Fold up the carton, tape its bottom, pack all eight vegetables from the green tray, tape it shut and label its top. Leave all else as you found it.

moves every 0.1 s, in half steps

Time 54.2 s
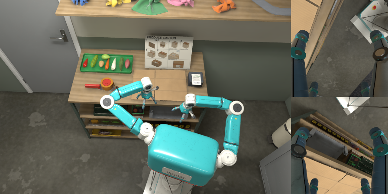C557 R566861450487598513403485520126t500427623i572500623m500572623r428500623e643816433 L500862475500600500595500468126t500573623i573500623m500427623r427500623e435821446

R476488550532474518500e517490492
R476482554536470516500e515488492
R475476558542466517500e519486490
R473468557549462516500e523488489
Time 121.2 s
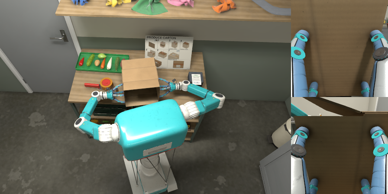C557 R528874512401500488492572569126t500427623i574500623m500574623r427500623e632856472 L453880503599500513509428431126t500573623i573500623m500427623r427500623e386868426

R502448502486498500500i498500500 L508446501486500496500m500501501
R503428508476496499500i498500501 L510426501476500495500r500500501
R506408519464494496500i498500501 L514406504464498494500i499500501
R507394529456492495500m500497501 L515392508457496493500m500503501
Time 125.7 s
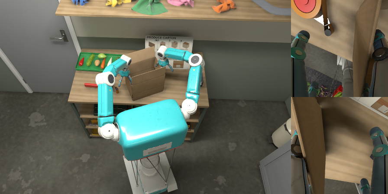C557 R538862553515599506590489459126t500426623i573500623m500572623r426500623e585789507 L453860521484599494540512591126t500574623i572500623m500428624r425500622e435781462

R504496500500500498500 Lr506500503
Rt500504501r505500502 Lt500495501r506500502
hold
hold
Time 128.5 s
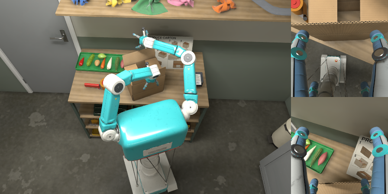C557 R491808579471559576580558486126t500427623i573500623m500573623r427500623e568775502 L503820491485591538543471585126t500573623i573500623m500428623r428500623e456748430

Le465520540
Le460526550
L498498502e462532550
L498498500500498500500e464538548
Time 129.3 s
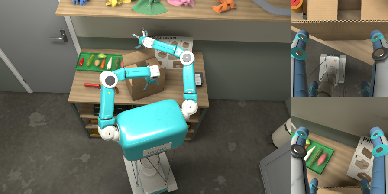C557 R490812582470559575581558487126t500427623i573500623m500573623r427500623e567778503 L504824491485591538541471587126t500573623i573500623m500428623r428500623e446760448

R494554517494498497500 L506550505500498500500
R496536504492498497500 L497534506
R499516494492500497500 L495516506
R511498475487500494500 L489502523
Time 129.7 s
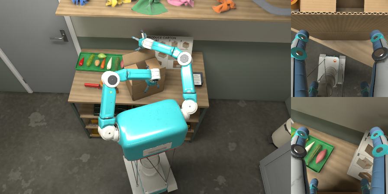C557 R489821584470563571582555486126t500427623i573500623m500573623r427500623e564782506 L505832493485592537540471587126t500573623i573500623m500428623r428500623e447763450

R522488450479500492500 L480494548
R528494435473500489500e524472487 L473500561
R528514431469500486500 L471514563
R527536437467500486500 L473528559t500501499
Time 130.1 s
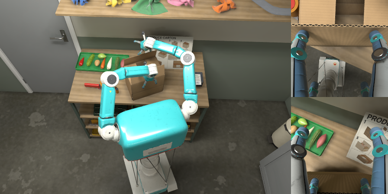C557 R494822572475578558586545476126t500427623i573500623m500572624r429500624e569778503 L500832505485591538541471587126t500572624i573500623m500428623r428500623e444767454

R522552444471500487500r498500499 L476542554t500501499
R519562460477500489500m500502499r496500499 L481552540
R511566473481500492500m500503498 L487558527
R505562489487500494500m500504498r496500499 L494556515t500498501
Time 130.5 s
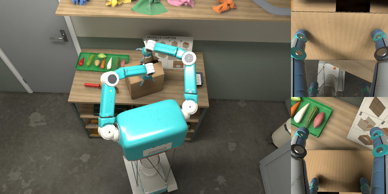C557 R498831563481587545589535470126t500427623i573500623m500570624r429500624e571780505 L497840513485591538541470586126t500575622i575500623m500428623r428500623e444774459

R500556498491500495500r496500498 L497552506t500497502i497500501
R500546504494500497500m500504499 L500544498t500495502i496500501
R499534506m500503499 L501536494i494500502
R501522506r500500499 L503526494t500493503i493500503
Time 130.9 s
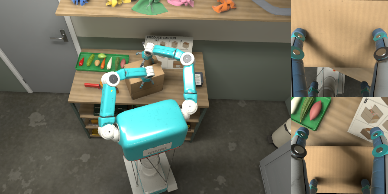C557 R498842562484591539590530467126t500427623i573500623m500575622r426500622e569784507 L496850514485591539541470586126t500576622i577500621m500428623r428500623e444778461

Rr501500501 Lt500493503i492500503
Rm500498501r502500501 Lt500492503i491500504
Lt500492503i490500504
Rm500497502 Lt500492503i490500504
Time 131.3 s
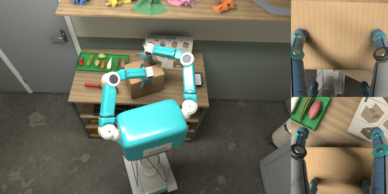C557 R498843562484591538590529467126t500427623i573500623m500576622r426500623e569785507 L496851514485591539541470586126t500575622i576500622m500428623r428500623e444778461

R502506504m500496502 L502512498t500492503i490500504
R501508506 L500520500i490500504
Rm500495502 L500520498i490500504
Li490500504e497514508
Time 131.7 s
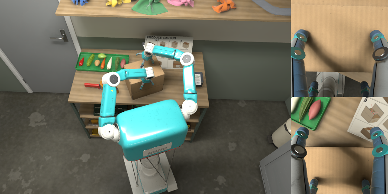C557 R498843562485591538590529467126t500427623i573500623m500576622r427500623e569785507 L496853514484591539541470586126t500573623i574500623m500428623r428500623e444779461

Rm500494502r502500501 Li490500503
hold
Rt500502500i498500500m500492502r503500501 Lt500494502i490500503
R497480512t500510500i490500500m500486501r511500500 L505494494
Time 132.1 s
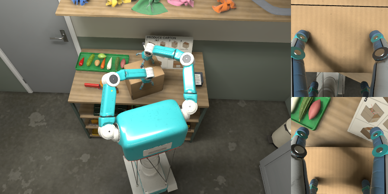C557 R498843562484591538590529467126t500427623i572500623m500575622r427500623e569785507 L496853515484591539541470586126t500572623i573500623m500428623r428500623e444780462

R494442521t500512500i488500500m500485501r513500500 L505476489
R491414523502496500500t500511499i490500499m500487500r511500499 L508460485
R496406516500494498500t500508499i490500499m500488500r511500499 L508456481t500497501
R509412507497484490500t500506500i489500500m500488500r512500500 L508456483i496500502
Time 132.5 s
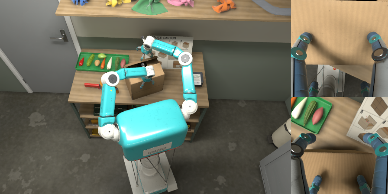C557 R497828566484591537591528469104t500441623i559500623m500558623r441500623e565782505 L497846512485591538541471587126t500568625i567500625m500428623r428500623e444776460

R522424502492470479500t500505500i488500500m500488500r513500500 L506456485t500500499i498500501
R539446496487456468500t500505500i495500500m500495500r506500500 L505454489t500501500i503500500
R555468490484448462500t500506500i495500500m500495500r505500500 L503452488t500504499i506500498
R566484487483444458500t500508500i496500500 L503452490t500504499i507500498
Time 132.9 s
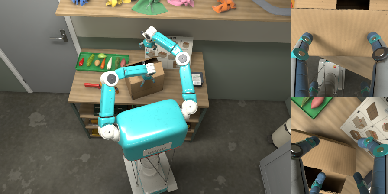C557 R505817566495597525600507496087t500448623i550500623m500548623r452500623e559779503 L497837510485592537541471587126t500569624i568500625m500428623r428500623e443772457

R570492488483444458500t500502501i490500500m500490500r510500500 L505452493t500503499i505500498
R551496492487460470500t500497500i499500500m500499500r501500500 L503466494t500502499
R523498495493482487500t500502500i499500500 L500484496
Rt500505499i494500499m500495499r505500499
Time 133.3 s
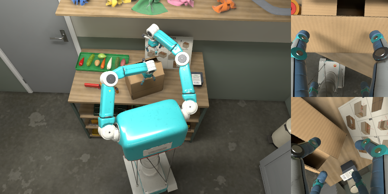C557 R516816564509598516596487526081t500449623i545500623m500544623r456500623e559779503 L498831509485592537541471587126t500572623i573500623m500428623r428500623e443770456

R500498498t500519498i475500495m500476495r524500495
Rt500502500i502500500m500502500r498500500
Rm500508501r492500501 B497500504
B491500513
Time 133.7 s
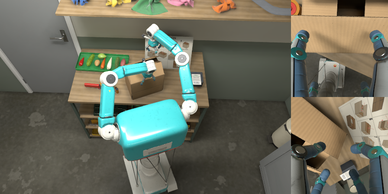C557 R515816564509598516596487526068t500457623i539500623m500539623r461500623e559779503 L498831509485592537540471587126t500573623i573500623m500428623r428500623e443770455

B483500525
R499494492 B475500535
B467501544
R500496496 B461502555
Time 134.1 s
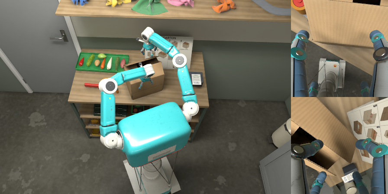C557 R505816554507598517593487535078t500454623i545500623m500545623r455500623e554779498 L493831498481592536532471590126t500573623i573500623m500428623r428500623e444769439

R500496498 L500498498 B456503569
L498498498500498500500 B451503581
R498498498 L498498498 B448504590
L500496498 B447504599
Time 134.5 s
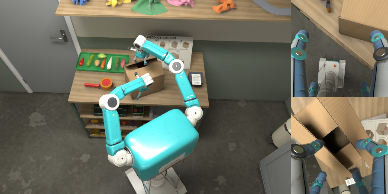C557 R490816533504598518586487550078t500454623i546500623m500546623r455500623e547780486 L487831476475592532516471595126t500573623i573500623m500428623r428500623e448770410

R498498498 B448505603
B449506603
B452508600
B456510593
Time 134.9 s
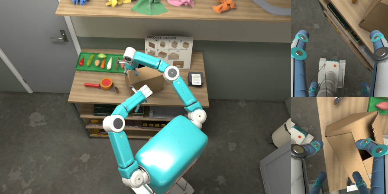C557 R472816507501598518573487567078t500454623i546500623m500546623r454500623e538780473 L482830451469592526495471596126t500573623i573500623m500428623r428500623e458770378

B461512586
B466513578
R502498502 B473515567
B481517554
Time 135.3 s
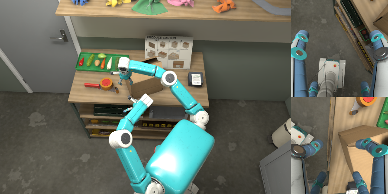C557 R464816488498598518563487577078t500454623i546500623m500546623r454500623e534780464 L481830434466591521482471594126t500573623i573500623m500428623r428500623e468770359

B490518542
R498500502 L500500502
R496500500
hold
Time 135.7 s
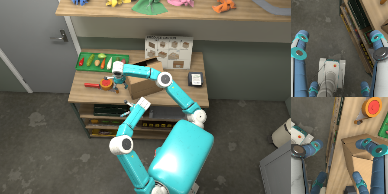C557 R455817481497598518557487581078t500454623i546500623m500546623r454500623e527780462 L476831428465592518474471592126t500573623i573500623m500428623r428500623e470770352

R512494501
hold
R498498498 L498498500
hold
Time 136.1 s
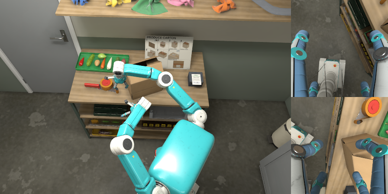C557 R456816481497598518557487581078t500454623i546500623m500546623r454500623e527780463 L477831428464592519474471592126t500573623i573500623m500428623r428500623e470770352

hold
hold
B500500500
B503500504
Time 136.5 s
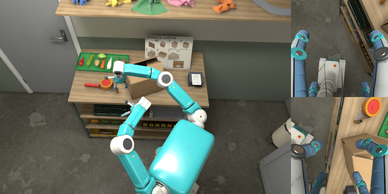C557 R456816481496598518557487581078t500454623i546500623m500546623r454500623e527780463 L477830428464592519475471592126t500573623i573500623m500428623r428500623e469770352

B509500514
B518501526
R496498498 L496498498 B528502531
B537502537
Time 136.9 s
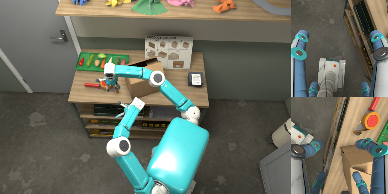C557 R438816476495598518549487586078t500454623i546500623m500546623r454500623e510780465 L464830425462591515466471590126t500573623i573500623m500428623r428500623e463770349

R496502502 B545503546
R498498500 L500498500 B551505555
R494498495 B555506557
B558508557
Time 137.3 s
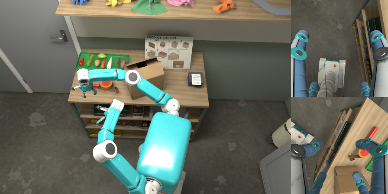C557 R396816462491598516531487594078t500454623i546500623m500546623r454500623e470780465 L432831418460591507449471581126t500573623i573500623m500428623r428500623e446770342

B560510557
B558512554
L500498498 B555514549
B551515542
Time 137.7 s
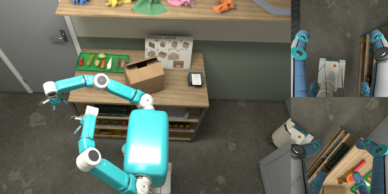C557 R352816437488598514509487599078t500454623i546500623m500546623r454500623e423780456 L397831402460592498432471567126t500573623i573500623m500428623r428500623e429770332

R504496500 B545517534
B538518526
B530520515
R508494501 B521521503
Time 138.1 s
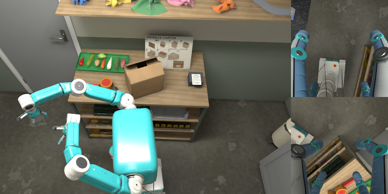C557 R326817415487598512494487599078t500454623i546500623m500546623r454500623e394780445 L376831387461592492422472556126t500573623i573500623m500428623r428500623e418770323

B512522491
R509494505
L507496505
hold
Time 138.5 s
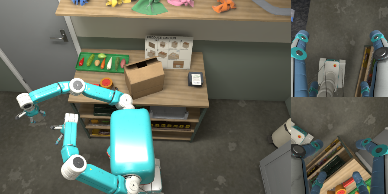C557 R326816419486598512496487599078t500454623i546500623m500546623r454500623e394779448 L375831390460592493424471558126t500573623i573500623m500428623r428500623e415770324

hold
L496498496
hold
hold
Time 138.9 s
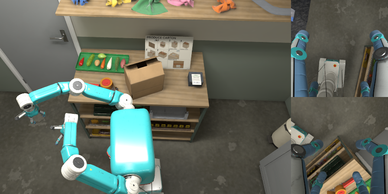C557 R325817418487598512496487599078t500454623i546500623m500546623r454500623e393780447 L374831389461592493424472558126t500573623i573500623m500428623r428500623e415770324

R504494498
hold
hold
B501500498
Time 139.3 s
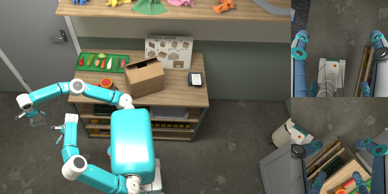C557 R325816418486598512495487599078t500454623i546500623m500546623r454500623e393780447 L374831389460592493423471558126t500573623i573500623m500428623r428500623e415770324

B503500491
B507500480
R500498502 B510500467
L500500504 B513499455
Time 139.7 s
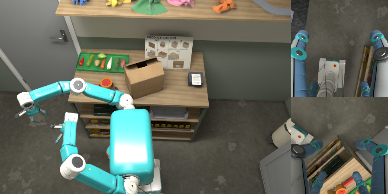C557 R325816423487598513499487599078t500454623i546500623m500546623r454500623e394780450 L373831392460592494426471560126t500573623i573500623m500428623r428500623e411770326

R502498504 B516498449
R502498502 B518496443
B520494438
B522492436
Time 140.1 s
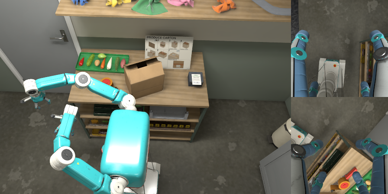C557 R329816448489598515517487598078t500454623i546500623m500546623r454500623e402779462 L371831409460592502438471573126t500573623i573500623m500428623r428500623e396770337

B523489439
B525486445
B525484445
L500498502 B525482442
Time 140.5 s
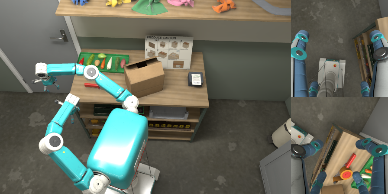C557 R339816480493598517540487591078t500454623i546500623m500546623r454500623e413779476 L370831432461592511457471586126t500573623i573500623m500428623r428500623e378770356

B526479442
B528476444
R500498500 B528474445
B528472447
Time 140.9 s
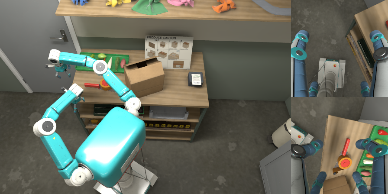C557 R356816508497598518560487579078t500454623i546500623m500546623r454500623e427779487 L375831454465592520478471593126t500573623i573500623m500428623r428500623e365770378

B527470452
B525468458
B522466464
B520464472
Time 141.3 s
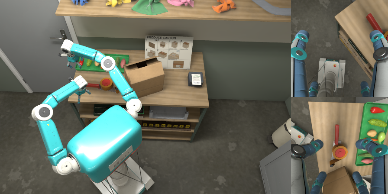C557 R372816526500598518573487567078t500454623i546500623m500546623r454500623e439779493 L381831470469592526495471596126t500573623i573500623m500428623r428500623e357770399

B517463480
B514461488
R500496498 B510460497
R500496496 B506459507
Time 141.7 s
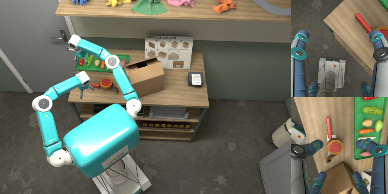C557 R384817538503598518581487557078t500454623i546500623m500546623r454500623e445780496 L386831481473592529507472596126t500573623i573500623m500428623r428500623e354770411

R501494494 L503496494
hold
hold
hold
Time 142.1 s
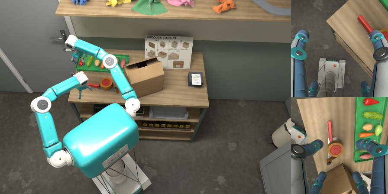C557 R378816537502598518579487560078t500454623i546500623m500546623r454500623e441780497 L383831480472592528504471596126t500573623i573500623m500428623r428500623e353770409

R506498501
hold
hold
hold
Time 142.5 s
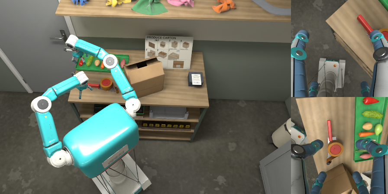C557 R379816537502598518579487560078t500454623i546500623m500546623r454500623e442780497 L383831480472592528504471596126t500573623i573500623m500428623r428500623e353770410

hold
hold
R502552496 B500500500
R504608496
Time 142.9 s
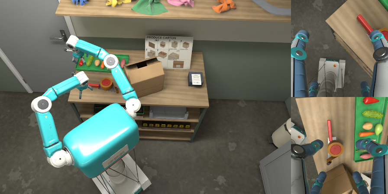C557 R379820536502598518579487560078t500454623i546500623m500546623r454500623e443781499 L383831480472592529504471596126t500573623i573500623m500428623r428500623e353770410

R510630499500500500500
R505626493
R505624489500498500500
R505626491
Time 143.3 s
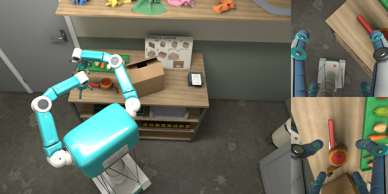C557 R381849535502598519579487560078t500454623i546500623m500546623r454500623e449791506 L383831480472592529504471596126t500573623i573500623m500428623r428500623e353770410

R506626497500498500500
R507628495
R505626491502498500500e493554509
R505616493
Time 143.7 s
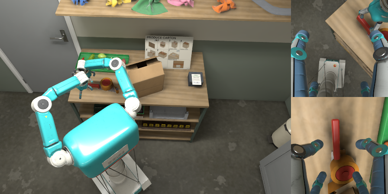C557 R382874534503598518578486561078t500454623i546500623m500546623r454500623e449803510 L384831480472592529504471596126t500573623i573500623m500428623r428500623e353770410

R505570494
R502522498
hold
hold
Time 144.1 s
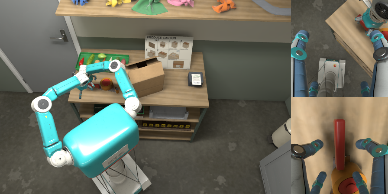C557 R383887534502598519578486561078t500454623i546500623m500546623r454500623e448808510 L384831480472592529504471596126t500573623i573500623m500428623r428500623e353770410

hold
hold
hold
hold
hold
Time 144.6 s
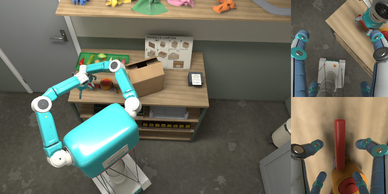C557 R383886534502598519578486561078t500454623i546500623m500546623r454500623e448808510 L384831480472592529504471596126t500573623i573500623m500428623r428500623e353770410

R504522504t500505500i495500500m500495500r505500500
R507548509500498500500
R507554509t500505500i495500500m500495500r505500500
R503542508t500505500i495500500m500495500r505500500
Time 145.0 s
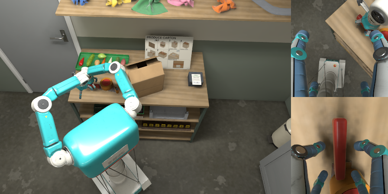C557 R384896535502598519577486562069t500459623i541500623m500541623r459500623e447813510 L384831480472592529504471596126t500573623i573500623m500428623r428500623e353770410

R501536506t500505500i495500500m500495500r505500500
R502530504t500502500i498500500m500498500r502500500
R502516502t500510498i486500497m500486497r514500497
R502504500t500502500i498500500m500498500r502500500
